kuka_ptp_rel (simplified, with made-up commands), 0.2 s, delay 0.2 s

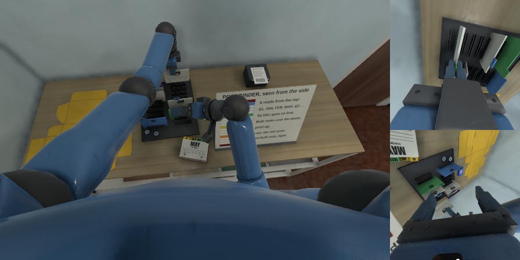R joints -22 -3 134 30 -93 26, 411 36 283, 31 66 -68, -26 75 61, 94. L joints -10 54 34 -1 -85 -72, 716 111 167, 6 0 -100, -99 -14 -6, 7. Torso joints 753. Base. Head 0 66. Camera 89 0 856, 41 0 -91, 0 -100 0

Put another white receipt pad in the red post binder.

R: PTP_REL {A1 0.48, A2 -0.45, A3 -0.21, A4 0.80, A5 0.35, A6 -0.13}
L: PTP_REL {A1 -0.37, A2 -3.62, A3 7.90, A4 -0.49, A5 -3.36, A6 4.82}
L: GRIP(0.0)
